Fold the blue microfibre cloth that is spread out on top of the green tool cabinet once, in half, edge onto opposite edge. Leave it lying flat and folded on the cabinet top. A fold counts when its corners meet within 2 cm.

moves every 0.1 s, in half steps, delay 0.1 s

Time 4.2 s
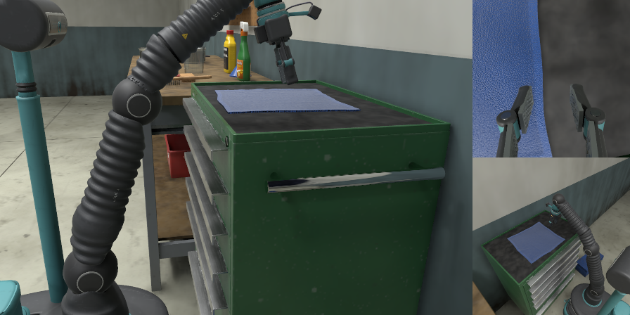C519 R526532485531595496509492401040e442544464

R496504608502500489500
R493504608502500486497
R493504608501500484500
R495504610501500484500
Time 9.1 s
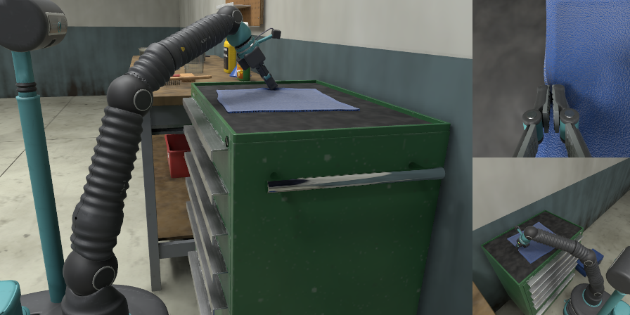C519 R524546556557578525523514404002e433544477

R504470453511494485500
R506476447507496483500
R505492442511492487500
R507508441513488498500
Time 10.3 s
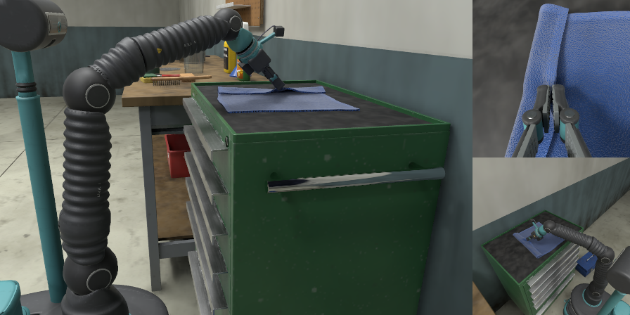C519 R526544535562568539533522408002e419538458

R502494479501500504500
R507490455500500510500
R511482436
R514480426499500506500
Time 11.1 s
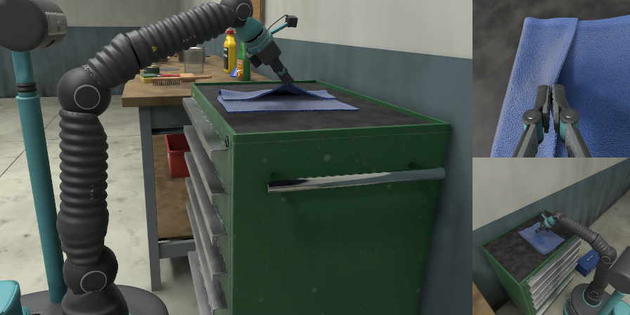C519 R530536510558572539532524408002e417538454

R512488417
R512492417
R511496423
R512502430
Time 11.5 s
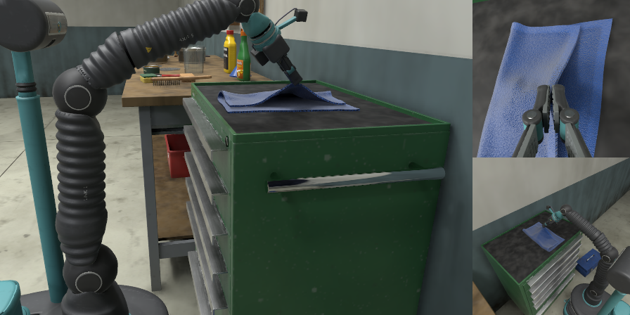C519 R533534492558572539532524408002e416538453

R508514443
R507526451
R507536458
R506540467
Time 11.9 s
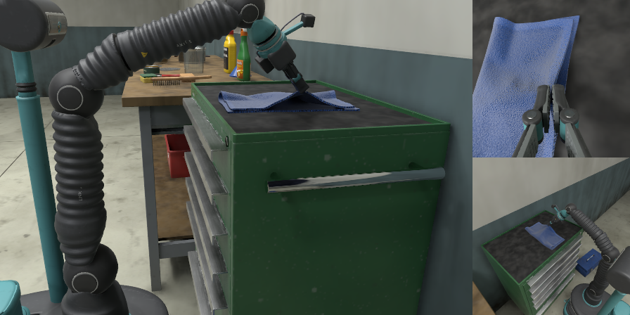C519 R534539481558572539532524408002e413538452

R503540476
R503532483
R501520492
hold
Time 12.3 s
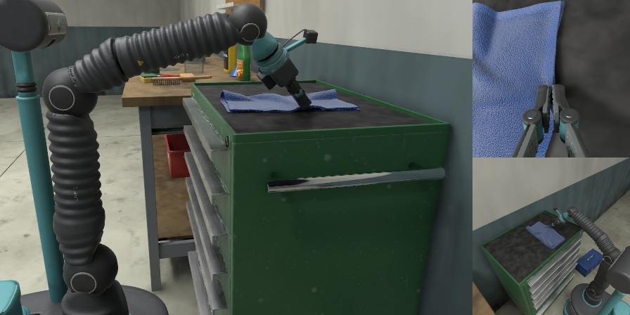C519 R535546477558572538532523408002e411538451

hold
hold
R500500500500500500522
hold
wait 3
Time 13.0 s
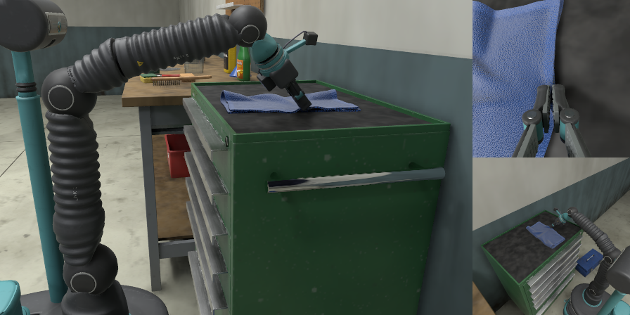C519 R535546477558572538532523408005e411538451

hold
hold
hold
R500488503497502502500
R496466505490506507500
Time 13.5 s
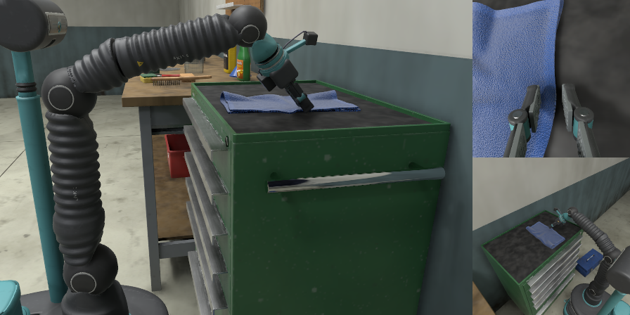C519 R535546477558572538531523408024e411538452

R506456523486512508500
R526460550482514503500
R545474574483514500494
R556484585486512498500
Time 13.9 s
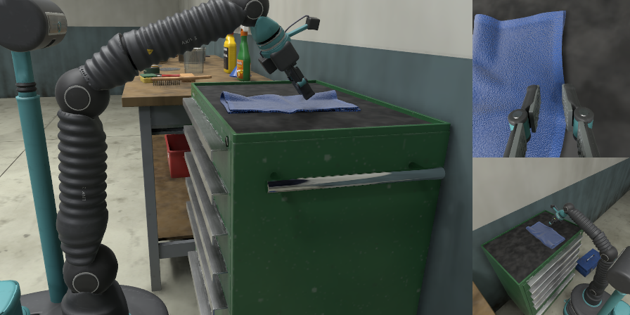C519 R538538485558578525523514404024e424539455

R561494589489510498491
R558500589490508497500
R556506585490506497500
R552510583491506494495
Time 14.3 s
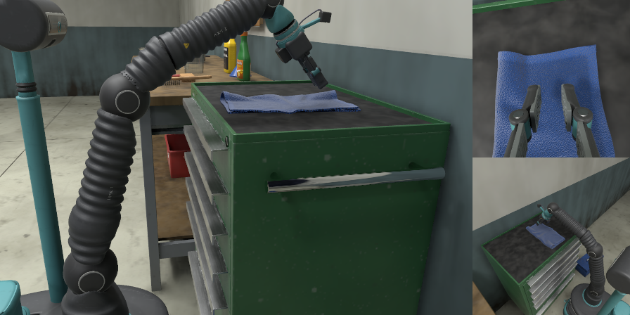C519 R550536503560579513516505401015e443544466

R543522570494506495497
R527534545496504501500
R514540520497500507500
R506542505499500508500
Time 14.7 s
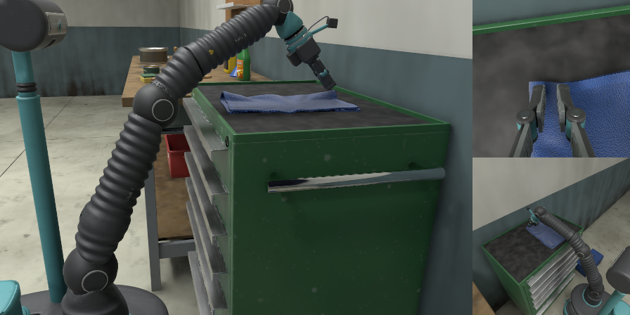C519 R558543516560580507512500401012e452549474

R497520500
R492484499502500499500
R475462496500498500500
R451458493499500506500
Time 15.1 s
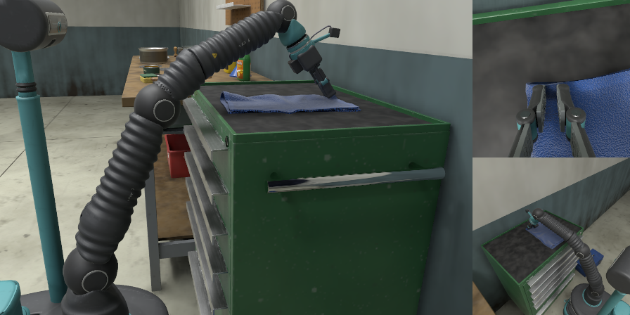C519 R556542516559580507512500401012e451549473

R428464492499500516500
R411474489497500527500
R405486487494500533500
R402492486496500535500
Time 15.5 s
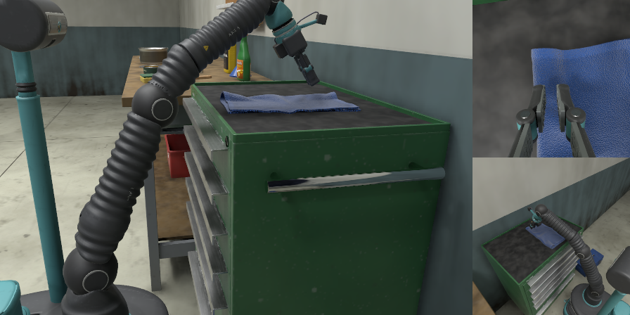C519 R541536514548588506512500401012e450548474

R399496486498500531500
R396500485497500524500
R394500485497500520500
R397504487497500517500
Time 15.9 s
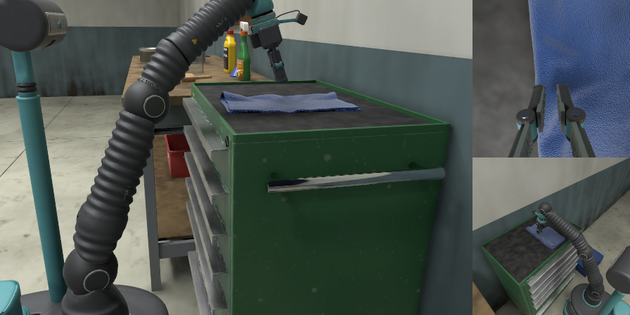C519 R519536511530595504512500401012e439544470

R403508488498500514500
R409512489498500514500
R430522491498500514500
R459534495499500513500
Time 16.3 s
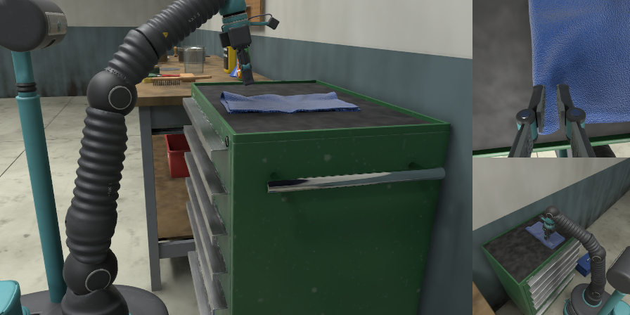C519 R499538509520598502512500401013e424539462

R483540497500500510500
R496538498500500507500
R499526498
R500512500
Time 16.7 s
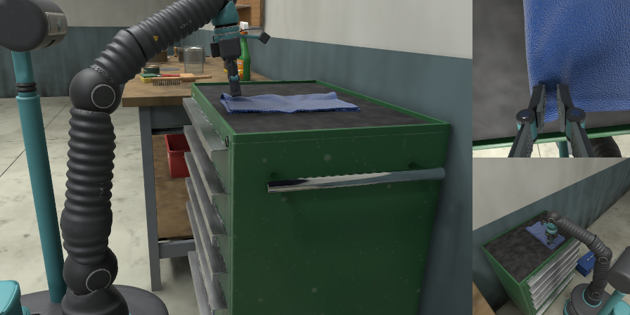C519 R496546508514599502512500401012e420539459

hold
hold
hold
R499476498500500497500
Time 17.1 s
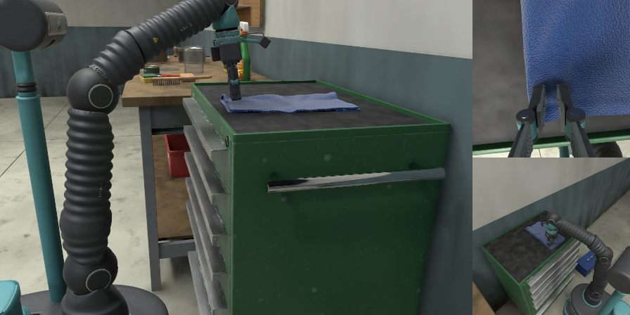C519 R496547508514599502512500401012e420539459

R496452498500500493507
R490434490501500487500
R484428474501500484513
R482430447503500483500
